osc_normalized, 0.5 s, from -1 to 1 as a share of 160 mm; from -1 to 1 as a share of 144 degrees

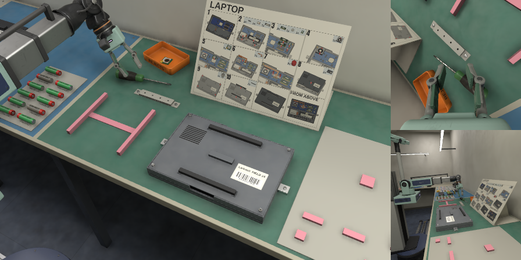R 674 -181 78, -3 -53 -85, -63 67 -40, 42. Base. Camera -59 -847 820, 58 35 -74, 46 -88 -6

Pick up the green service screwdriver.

[0.080, 0.243, -0.006, -0.034, 0.120, 0.231, 0.13, 0.000, 0.000, 0.000]
